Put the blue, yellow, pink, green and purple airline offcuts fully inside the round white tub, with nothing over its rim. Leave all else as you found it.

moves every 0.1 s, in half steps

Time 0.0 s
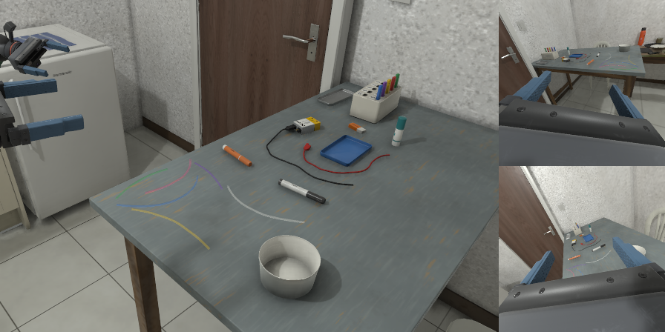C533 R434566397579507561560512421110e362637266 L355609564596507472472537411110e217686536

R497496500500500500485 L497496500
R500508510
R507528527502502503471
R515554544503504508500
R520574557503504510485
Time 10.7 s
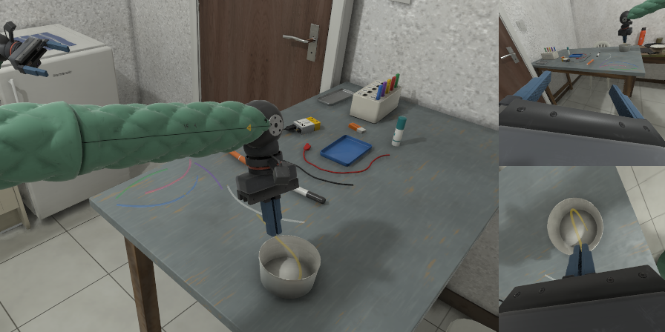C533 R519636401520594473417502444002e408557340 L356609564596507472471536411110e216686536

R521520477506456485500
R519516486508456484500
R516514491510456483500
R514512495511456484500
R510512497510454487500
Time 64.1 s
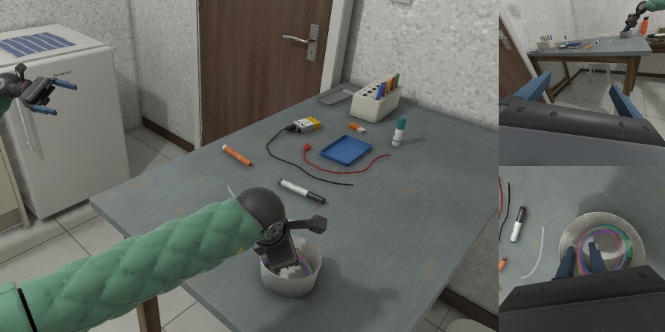C533 R528649403536583543524536410026e402603309 L355642564596507472471536411110e216718536

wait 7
R496494498
hold
R496496498
hold
R497494500
R497480500
R496464498
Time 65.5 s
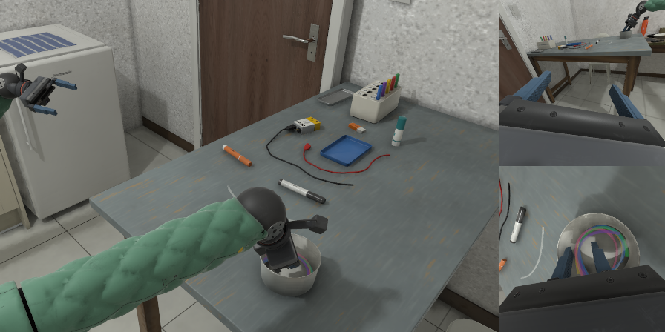C533 R528649403536583543524536410035e402603309 L355642564596507472471536411110e216718536

R493442498
R490426497500500500504
R478422494497500500500
R463424487495502496511
R444430479491504494500
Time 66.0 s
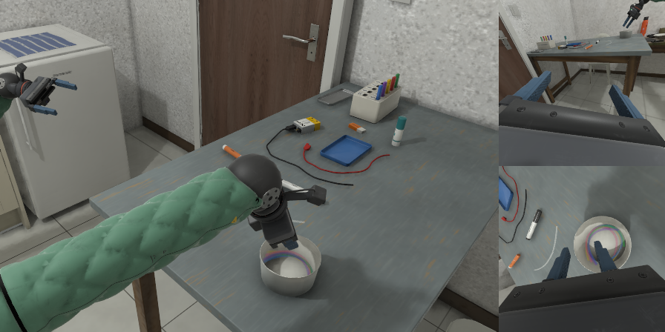C533 R524632401537583541524534409046e400599306 L355642564596507472471536411110e216718536

R431436474488506494507
R424442472487506492500
R423442473487506492505
R427446475488506494500
R433452477489504496500
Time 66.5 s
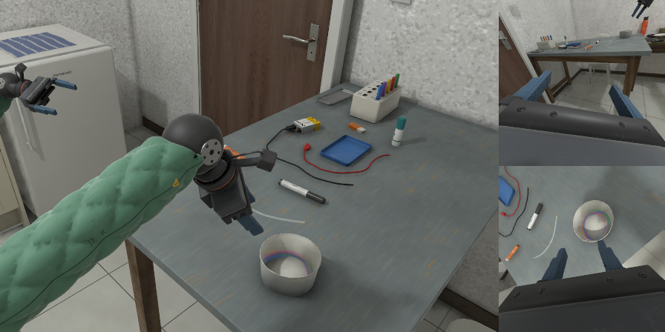C533 R506617394545584530521523405058e393605293 L355641564596507472472536411110e216718536

R452466483492502496500
R470478490496502498500
R484488495
R492492499498500501503
hold
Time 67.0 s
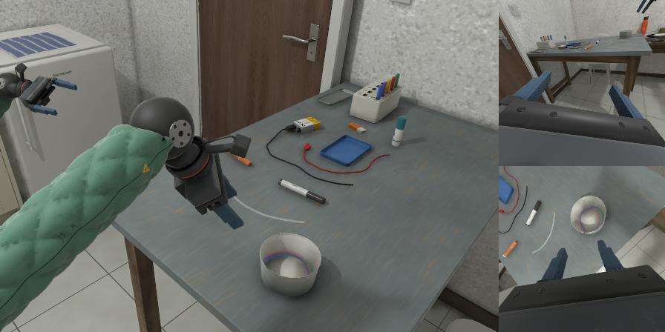C533 R499612391547584526519519404058e392608290 L355642564596507472471536411110e217718536

R497496500
hold
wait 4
R497496502
hold
R496496501
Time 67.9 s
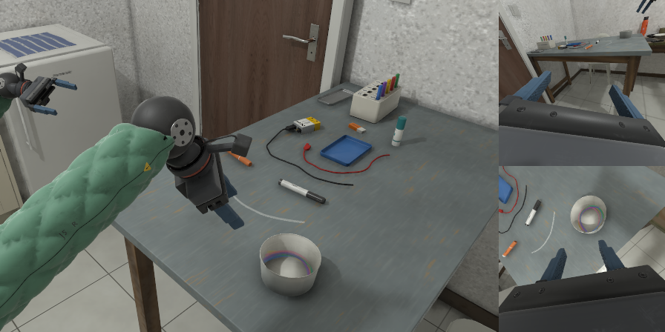C533 R499612392546585525519518404061e392608290 L355642564596507472472536411110e216718536

hold
hold
hold
hold
hold
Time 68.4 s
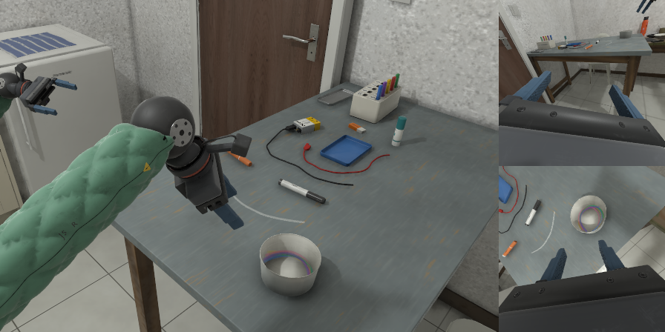C533 R499612392546585525519518404061e392608290 L355642564596507472471536411110e217718536

hold
hold
hold
hold
hold
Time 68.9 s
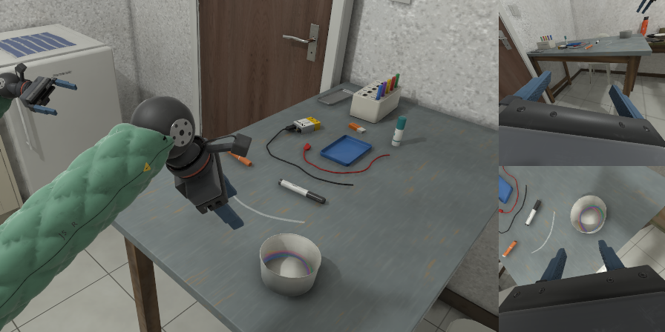C533 R499612392546585525519518404061e392608290 L355642564596507472471536411110e217718536

done
